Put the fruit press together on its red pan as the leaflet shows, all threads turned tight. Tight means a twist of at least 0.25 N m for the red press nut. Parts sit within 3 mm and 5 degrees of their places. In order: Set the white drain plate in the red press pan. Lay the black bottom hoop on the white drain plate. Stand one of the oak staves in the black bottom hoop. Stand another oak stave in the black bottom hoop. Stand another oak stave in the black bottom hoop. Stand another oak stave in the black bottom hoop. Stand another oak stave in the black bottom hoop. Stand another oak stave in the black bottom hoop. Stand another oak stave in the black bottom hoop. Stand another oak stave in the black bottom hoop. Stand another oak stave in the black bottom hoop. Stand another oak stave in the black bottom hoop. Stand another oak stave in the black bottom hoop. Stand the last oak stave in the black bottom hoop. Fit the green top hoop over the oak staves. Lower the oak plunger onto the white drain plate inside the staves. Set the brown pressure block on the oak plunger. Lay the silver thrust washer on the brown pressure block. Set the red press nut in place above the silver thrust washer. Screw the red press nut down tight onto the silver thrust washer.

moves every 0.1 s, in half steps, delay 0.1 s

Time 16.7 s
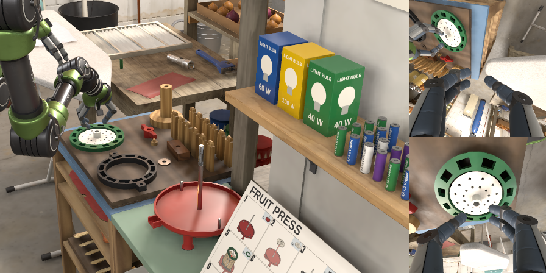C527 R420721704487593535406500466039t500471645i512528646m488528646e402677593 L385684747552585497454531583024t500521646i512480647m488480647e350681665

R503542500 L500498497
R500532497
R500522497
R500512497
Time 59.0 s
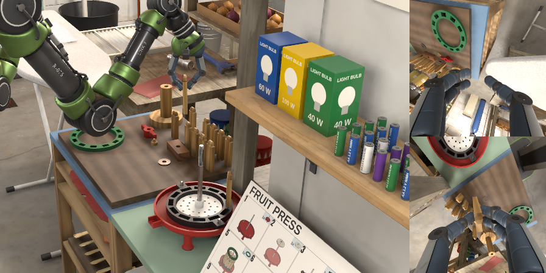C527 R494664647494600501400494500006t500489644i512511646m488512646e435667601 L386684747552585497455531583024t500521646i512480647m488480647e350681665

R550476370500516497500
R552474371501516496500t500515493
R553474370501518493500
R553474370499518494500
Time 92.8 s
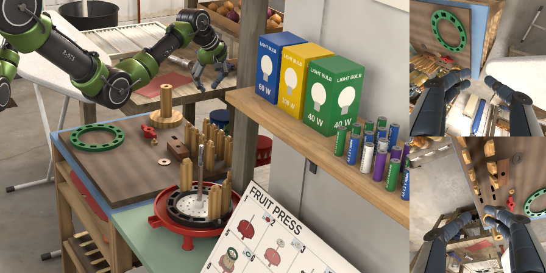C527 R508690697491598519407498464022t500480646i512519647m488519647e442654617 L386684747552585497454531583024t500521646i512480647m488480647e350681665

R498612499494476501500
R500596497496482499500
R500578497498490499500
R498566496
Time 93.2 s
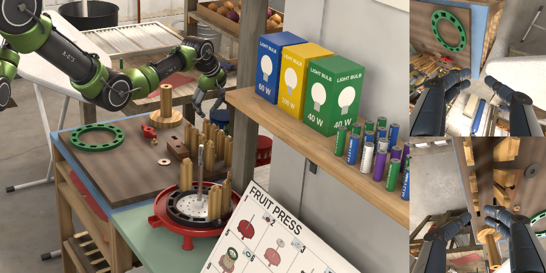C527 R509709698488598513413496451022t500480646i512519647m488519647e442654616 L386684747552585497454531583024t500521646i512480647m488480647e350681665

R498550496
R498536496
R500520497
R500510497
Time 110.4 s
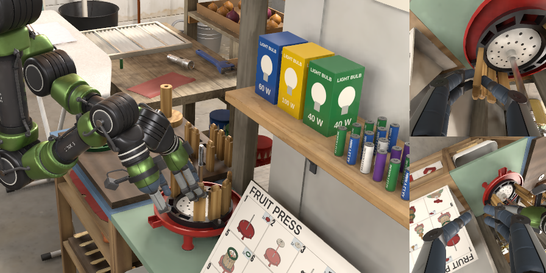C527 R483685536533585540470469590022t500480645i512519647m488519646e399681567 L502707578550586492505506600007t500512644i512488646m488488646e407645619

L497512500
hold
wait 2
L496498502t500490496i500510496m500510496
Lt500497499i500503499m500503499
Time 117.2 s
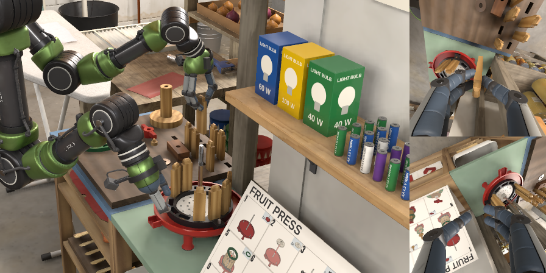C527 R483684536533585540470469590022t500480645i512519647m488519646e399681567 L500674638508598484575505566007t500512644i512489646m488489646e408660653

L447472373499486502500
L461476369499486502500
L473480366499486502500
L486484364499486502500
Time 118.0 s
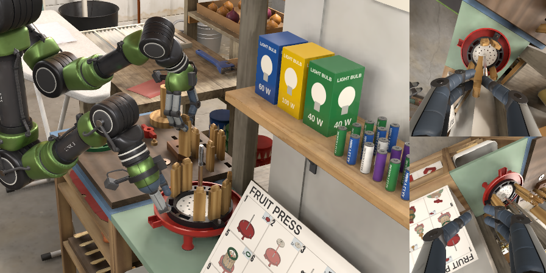C527 R483685536533585540471469590022t500480645i512519647m488519646e399681567 L493670593509598484562507578007t500512644i512489646m488489646e410650629

L501572410497484500500
L499606445497484500500
L498620475497486500500
L497614495500490500500
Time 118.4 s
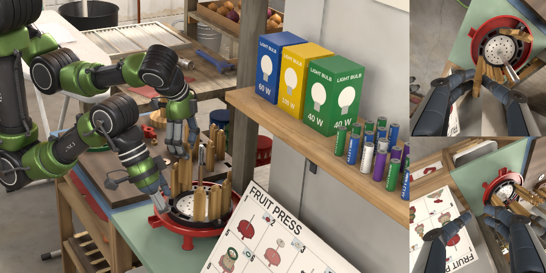C527 R483685536533585540470469590022t500480645i512519647m488519646e399681567 L493685580510598484555508583007t500512644i512489646m488489646e409647624

L496596502500492500500
L499566502
L497544500498498499500
L497524500
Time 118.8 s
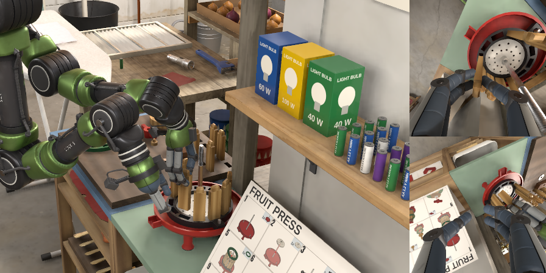C527 R483685536533585540470469590022t500480645i512519647m488519646e399681567 L493699580510598485552508585007t500512644i512489646m488489646e408648624

L496514502
hold
hold
hold
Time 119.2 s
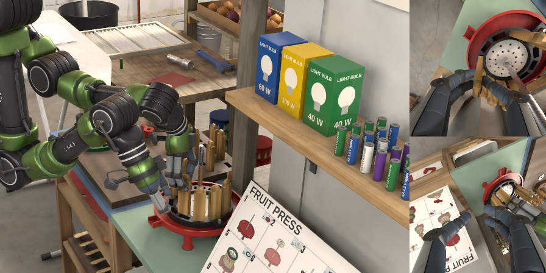C527 R483685536533585540470469590022t500480645i512519647m488519646e399681567 L493701580511598484552508585007t500512644i512489646m488489646e408649625

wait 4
L497506500t500488495
L497512500501500498500
L497520500
L497520500
L499524502
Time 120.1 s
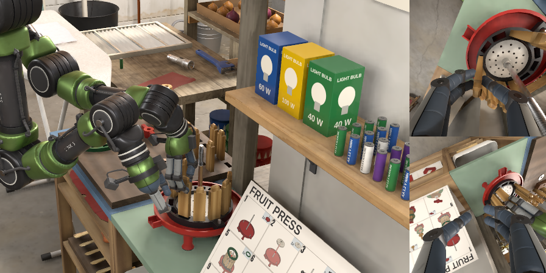C527 R483685536533585540470469590022t500480645i512519647m488519646e399681567 L493703580511598485552507585007t500513644i512489646m488489646e408649624

L499524502
L499520502
L497512500
hold
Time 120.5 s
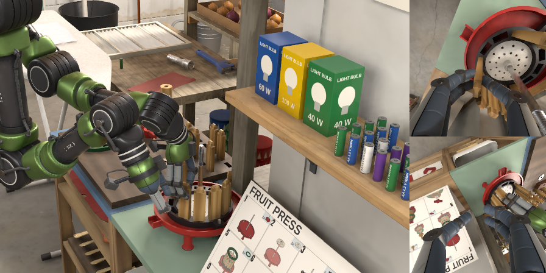C527 R483685536533585540470469590022t500480645i512519647m488519646e399681567 L494707580511598485552507585007t500513644i512489646m488489646e408648624

hold
hold
Lt500494498i500507498m500506498
L497496503t500499500i500501500m500501500
Lt500501500i500498500m500499500
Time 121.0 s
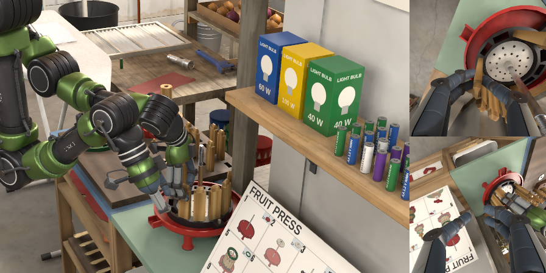C527 R483685536533585540470469590022t500480645i512519647m488519646e399681567 L493708580511598485552507585008t500514645i512489646m488488646e408648624

L496490502t500502500i500497500m500497500
L497468500t500503499i500496499m500496499
L497438500t500504500
L497404500500502500500t500503500i500496500m500496500
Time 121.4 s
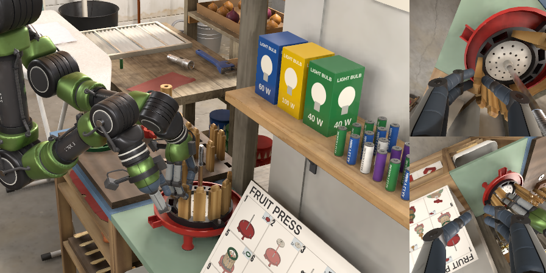C527 R483685536533585540470469590022t500480645i512519647m488519646e399681567 L493703580511598485552507585015t500517644i512485646m488485646e408649624

L497382503502506501500t500502501
L496372517503510503500t500502501i500497501m500497501
L494380536505514504500
L490412572505516504500
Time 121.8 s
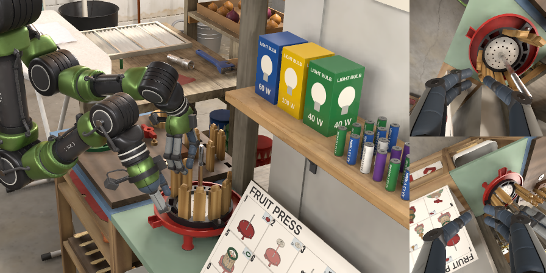C527 R483685536533585540470469590022t500480645i512519647m488519646e399681567 L493683582510599486556507583021t500519645i512482647m488482646e409647624

L486448602506516502500
L482484625506516502500
L483500634504514501500
L482508635503512503500
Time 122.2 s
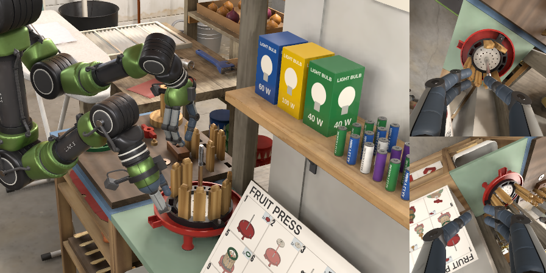C527 R483684536533585540470469590022t500480645i512519647m488519646e399681567 L491677601507599488563505577021t500520646i512481647m488481647e407655634

L483510634503512503500
L483512634505512504500
L486512633505512504500
L490510634504512501500
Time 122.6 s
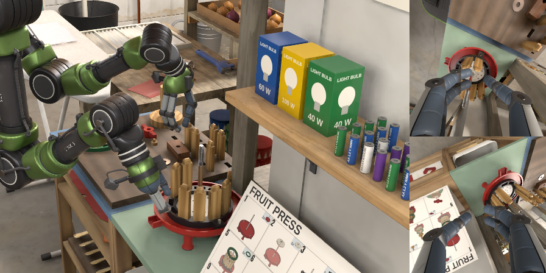C527 R483685536533585540470469590022t500480645i512519647m488519646e399681567 L489679624504599489569505573021t500520646i512481647m488481647e402662646

L494508635504512501500
L499506636504512501500
L506506634505512504500
L515502632505514504500
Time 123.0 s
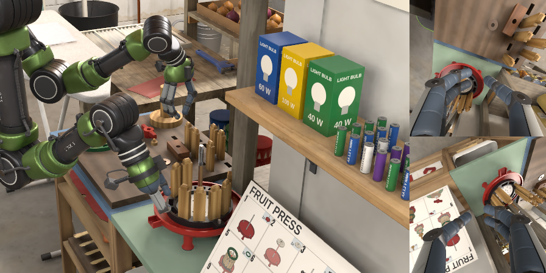C527 R483684536533585540470469590022t500480645i512519647m488519646e399681567 L489681647502600491574504567021t500520646i512481647m488481647e400666656

L527502631506516502500
L538504627506518502500
L546514621506518502500
L544542601506516502500
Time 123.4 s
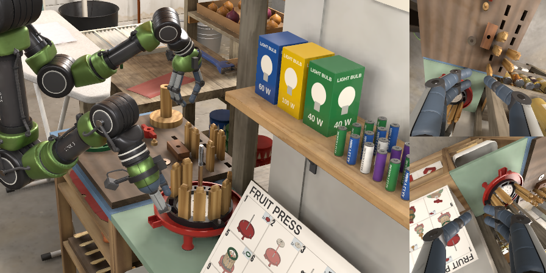C527 R483685536533585540470469590022t500480645i512519647m488519646e399681567 L495682669499600494580504560021t500520646i512481647m488481647e404664664

L536574579506516502500
L520606548504516501500
L508620522504514501500
L499614504503512500500
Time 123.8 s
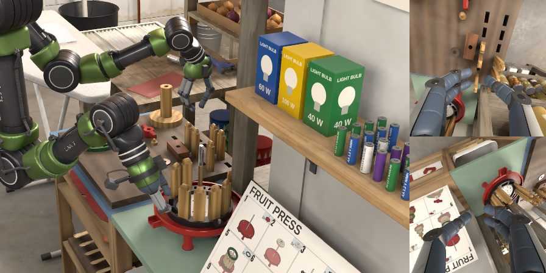C527 R483685536533585540470469590022t500480645i512519647m488519646e399681567 L500697680497600497585504552021t500520646i512481647m488481647e403664669

L496600499503508500500
L497582500
L497572500501502498500
L497554500
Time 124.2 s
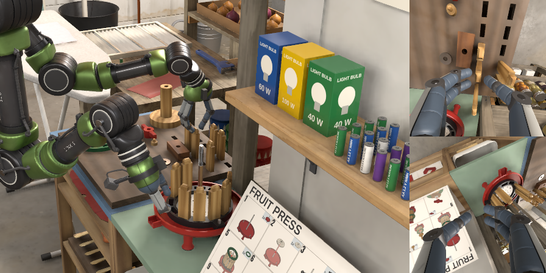C527 R483684536533585540470469590022t500480645i512519647m488519646e399681567 L500713680497600498587504549021t500520646i512481647m488481647e400666668

L497538500
L497522500
L497512500
hold
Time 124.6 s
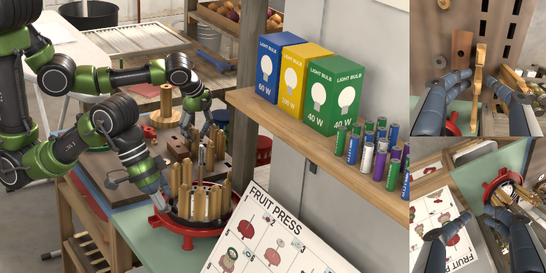C527 R483685536533585540470469590022t500480645i512519647m488519646e399681567 L500719680497600498587503549021t500520646i512481647m488481647e400667668

hold
hold
Lt500496500i500505500m500504500
L497496500t500495500m500505500
Lt500495500i500505500m500505500
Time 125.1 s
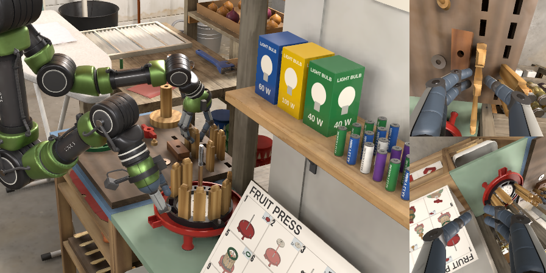C527 R483685536533585540470469590022t500480645i512519647m488519646e399681567 L500719680497600498587503549016t500517646i512484647m488484647e400667668

L497494500t500496500i500505500m500505500
Lt500493497i500506498m500505498
L499490502t500486493i500512495m500511495
L499474502t500485493i500512495m500511495
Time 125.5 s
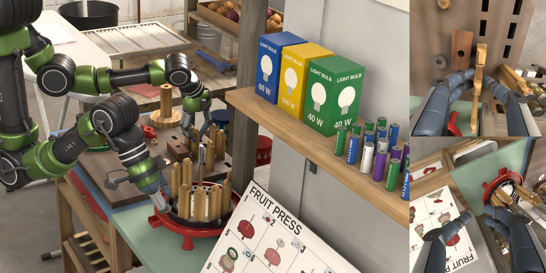C527 R483685536533585540470469590022t500480645i512519647m488519646e399681567 L500718680497600498587503549008t500512645i512488646m488488646e400667668

L499450502
L497420497t500485493i500513494m500512495
L492402491
L477406462499500502500
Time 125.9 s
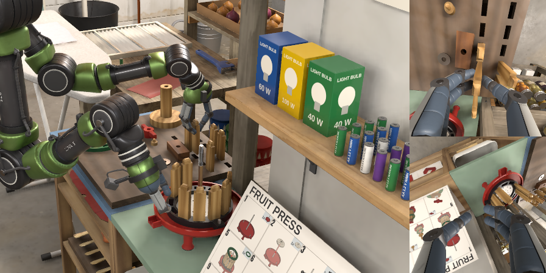C527 R483685536533585540470469590022t500480645i512519647m488519646e399681567 L500707679497600498587503549007t500512644i512488646m488488646e401666668

L458424432t500484493m500513495
L440450403i500514494
L433470390
L428484383500500503500
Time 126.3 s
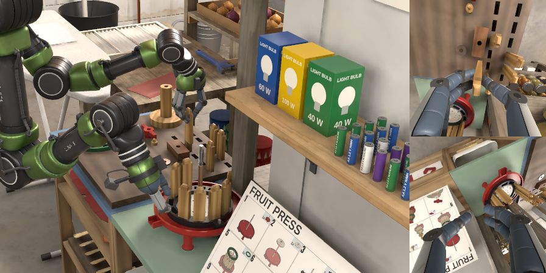C527 R483685536533585540470469590022t500480645i512519647m488519646e399681567 L492697665497600498587504549007t500512644i512489646m488488646e396669663

L431490383
L432490381
L433492383499500502500
L437490381
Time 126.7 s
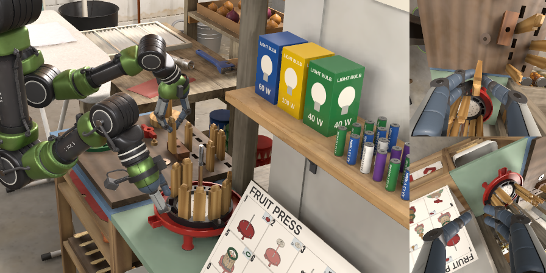C527 R483685536533585540470469590022t500480645i512519647m488519646e399681567 L480695645496600498587504549007t500512644i512489646m488488646e389672656

L443490378497500503500
L454490374
L465490370
L483490369
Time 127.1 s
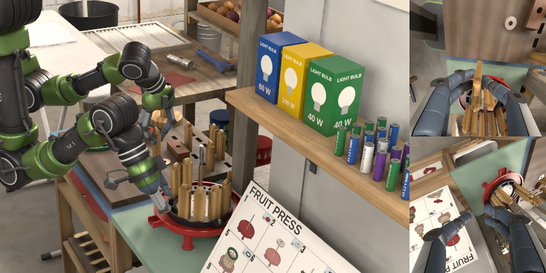C527 R483684536533585540470469590022t500480645i512519647m488519646e399681567 L472694623495600498587505549007t500512644i512489646m488488646e387672649

L503490370499500502500t500485494i500513495
L531490375
L554492384
L571494392497500500500
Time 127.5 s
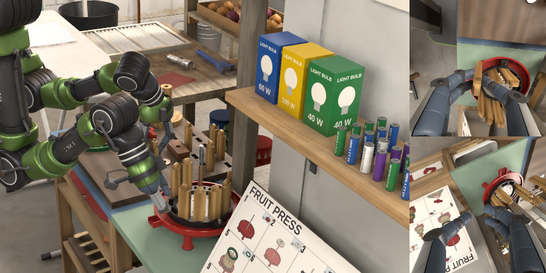C527 R483684536533585540471469590022t500480645i512519647m488519646e399681567 L476693602494600498587506549007t500512645i512488646m488488646e395665638

L572500404t500487494i500512495m500511495
L556518429
L533536457t500488495i500511496m500510496
L514542483
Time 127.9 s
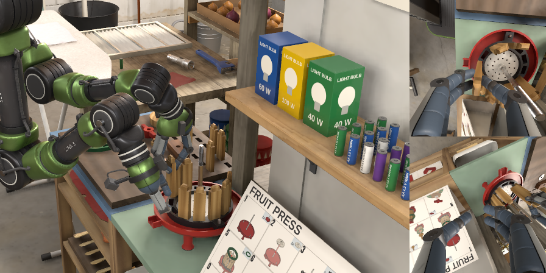C527 R483685536533585540471469590022t500480645i512519647m488519646e399681567 L486695588493600497587507549007t500512645i512488646m488488646e404655629

L502534494
L499522502t500489495i500511495
hold
L499506502
